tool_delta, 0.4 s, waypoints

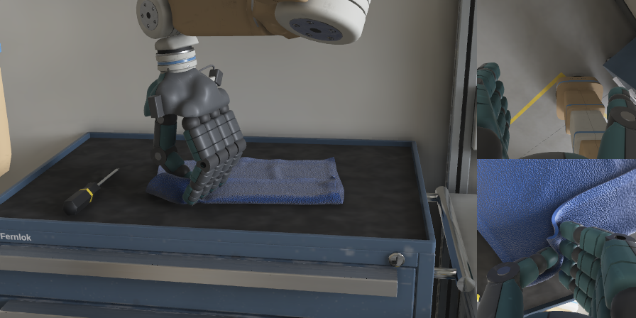R -77 375 1011, 11 99 -5, 86 -12 -49, 1, tips 0 -12 176, 43 15 182, 14 15 182, -14 15 182, -43 15 182. L -932 310 862, 0 100 0, 82 0 57, 156, tips 0 97 180, 43 -93 183, 14 -93 183, -14 -93 183, -43 -93 183. Camera 407, -1 32 95, 100 3 0

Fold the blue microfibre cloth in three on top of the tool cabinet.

R500495499501499500568t500456503i500525501m500526501r500526501l500525501 L500500500500500500500
